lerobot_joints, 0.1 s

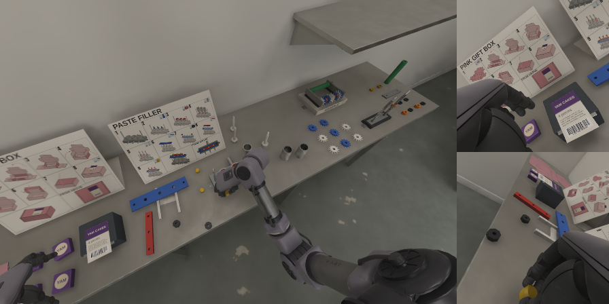R joints 6 0 116 35 -105 -52, 423 -170 73, -3 0 -100, 39 92 -1, 12, tips 15 33 124, 21 59 126, 5 59 125, -12 43 56, -28 41 51. L joints 2 39 134 31 -92 26, 443 359 216, 0 0 -100, -100 0 0, 96, tips 15 12 123, 26 -105 124, 5 -106 125, -16 -106 122, -40 -102 103. Torso joints 527. Base. Head -34 58. Camera 217 -38 776, 44 -30 -85, -56 -83 0
{"right_j1.pos": 6.0, "right_j2.pos": -0.5, "right_j3.pos": 116.2, "right_j4.pos": 34.5, "right_j5.pos": -104.7, "right_j6.pos": -52.5, "right_grip.pos": 12, "right_thumb_x.pos": 14.7, "right_thumb_y.pos": 32.5, "right_thumb_z.pos": 124.5, "right_index_x.pos": 21.5, "right_index_y.pos": 58.8, "right_index_z.pos": 126.1, "right_middle_x.pos": 5.0, "right_middle_y.pos": 59.5, "right_middle_z.pos": 124.8, "right_ring_x.pos": -11.8, "right_ring_y.pos": 42.8, "right_ring_z.pos": 55.8, "right_little_x.pos": -27.8, "right_little_y.pos": 40.6, "right_little_z.pos": 50.7, "left_j1.pos": 2.3, "left_j2.pos": 39.1, "left_j3.pos": 134.4, "left_j4.pos": 31.2, "left_j5.pos": -92.3, "left_j6.pos": 26.2, "left_grip.pos": 100, "left_thumb_x.pos": 15.0, "left_thumb_y.pos": 12.0, "left_thumb_z.pos": 123.1, "left_index_x.pos": 25.9, "left_index_y.pos": -105.4, "left_index_z.pos": 124.4, "left_middle_x.pos": 5.0, "left_middle_y.pos": -106.2, "left_middle_z.pos": 125.3, "left_ring_x.pos": -16.1, "left_ring_y.pos": -106.3, "left_ring_z.pos": 121.7, "left_little_x.pos": -39.7, "left_little_y.pos": -102.0, "left_little_z.pos": 103.2, "t1.pos": 527.0, "forward.pos": 0.0, "left.pos": 0.0, "turn_left.pos": 0.0, "pan.pos": -33.9, "tilt.pos": 57.9}

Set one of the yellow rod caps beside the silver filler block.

{"right_j1.pos": 4.8, "right_j2.pos": -5.2, "right_j3.pos": 111.7, "right_j4.pos": 31.0, "right_j5.pos": -104.1, "right_j6.pos": -61.0, "right_grip.pos": 0, "right_thumb_x.pos": 17.7, "right_thumb_y.pos": 53.6, "right_thumb_z.pos": 117.4, "right_index_x.pos": 20.5, "right_index_y.pos": 45.9, "right_index_z.pos": 120.9, "right_middle_x.pos": 5.0, "right_middle_y.pos": 51.7, "right_middle_z.pos": 121.6, "right_ring_x.pos": -11.7, "right_ring_y.pos": 42.9, "right_ring_z.pos": 55.8, "right_little_x.pos": -27.4, "right_little_y.pos": 39.8, "right_little_z.pos": 51.1, "left_j1.pos": 2.3, "left_j2.pos": 39.0, "left_j3.pos": 134.4, "left_j4.pos": 31.2, "left_j5.pos": -92.3, "left_j6.pos": 26.2, "left_grip.pos": 100, "left_thumb_x.pos": 15.0, "left_thumb_y.pos": 12.0, "left_thumb_z.pos": 123.1, "left_index_x.pos": 25.9, "left_index_y.pos": -105.4, "left_index_z.pos": 124.4, "left_middle_x.pos": 5.0, "left_middle_y.pos": -106.2, "left_middle_z.pos": 125.3, "left_ring_x.pos": -16.1, "left_ring_y.pos": -106.3, "left_ring_z.pos": 121.7, "left_little_x.pos": -39.7, "left_little_y.pos": -102.0, "left_little_z.pos": 103.2, "t1.pos": 527.0, "forward.pos": 0.0, "left.pos": 0.0, "turn_left.pos": 0.0, "pan.pos": -33.9, "tilt.pos": 57.9}
